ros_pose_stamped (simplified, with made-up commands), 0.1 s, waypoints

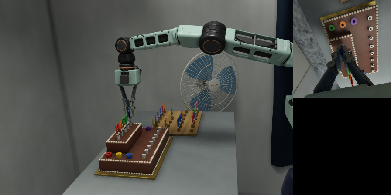R 723 36 159, 1 10 -99, -100 -1 -1, 6. Base. Camera 302 1108 539, 29 -92 -27, -96 -28 -8
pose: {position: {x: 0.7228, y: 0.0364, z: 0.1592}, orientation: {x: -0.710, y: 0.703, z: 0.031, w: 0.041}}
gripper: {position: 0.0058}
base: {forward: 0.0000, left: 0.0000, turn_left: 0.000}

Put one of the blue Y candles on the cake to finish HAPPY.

pose: {position: {x: 0.7228, y: 0.0364, z: 0.1512}, orientation: {x: -0.709, y: 0.703, z: 0.035, w: 0.043}}
gripper: {position: 0.0002}
base: {forward: 0.0000, left: 0.0005, turn_left: 0.000}
